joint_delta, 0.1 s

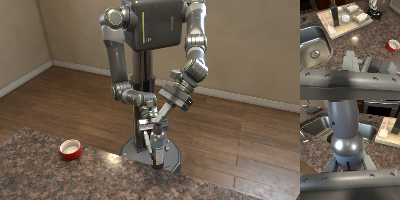R joints 21 5 94 -13 -51 -161, 694 -268 1086, 90 -16 -41, -18 -98 0, 51. L joints 80 -19 24 42 -60 131, 682 -262 1212, 21 -75 -63, -97 -26 -1, 0. Torso joints 890. Camera 1244 -541 1726, -75 33 -57, 40 92 0

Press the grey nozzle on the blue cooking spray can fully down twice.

R501500507500498499490 L493497482499511489501
